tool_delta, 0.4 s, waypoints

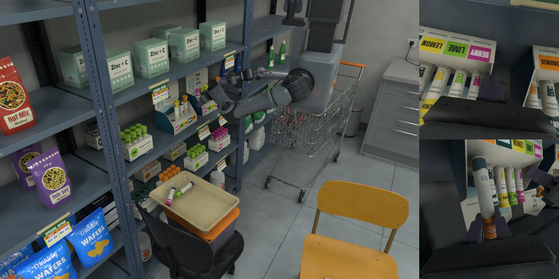R 58 750 1974, -96 26 7, -7 0 -100, 27. L -67 850 1825, -55 71 45, -63 0 -77, 3. Base. Camera 1860, 0 52 85, 100 0 0

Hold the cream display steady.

R498481528501501500474 L500500500501499501498 B500500500
